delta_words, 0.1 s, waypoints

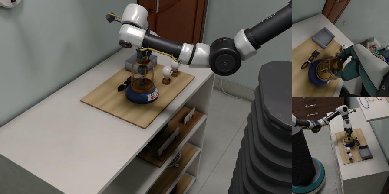R 12 622 1126, 0 100 0, 44 0 90, 24, tips 15 27 124, 24 66 126, 6 66 125, -10 40 62, -21 39 56. Base. Camera 803, 2 58 81, 100 -3 0

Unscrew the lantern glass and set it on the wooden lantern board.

R right 0 ccw 8 close 15t502522493i498486496m500490496r500500497l500500498 B500500500
